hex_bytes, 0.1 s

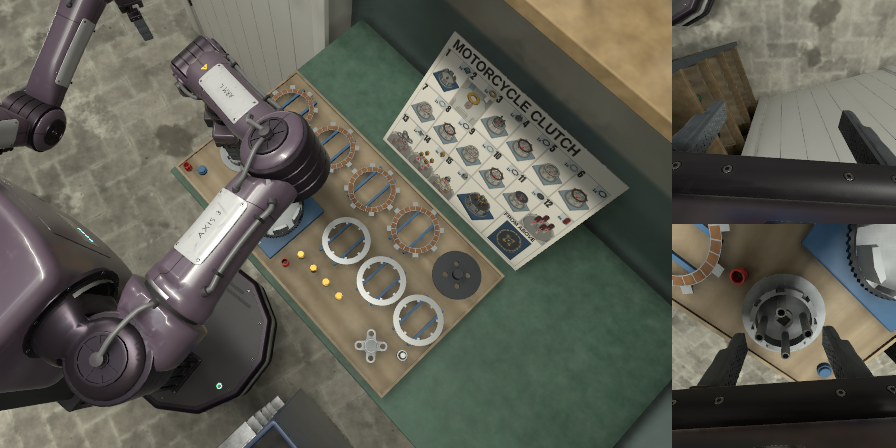R -203 975 452, 0 100 0, -4 0 -100, 73. L -429 929 730, 0 100 0, -39 0 92, 110. Base. Camera 1056, 1 97 26, 100 -1 0

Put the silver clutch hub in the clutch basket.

8087FF86880080080056D800800800800800800000800800800
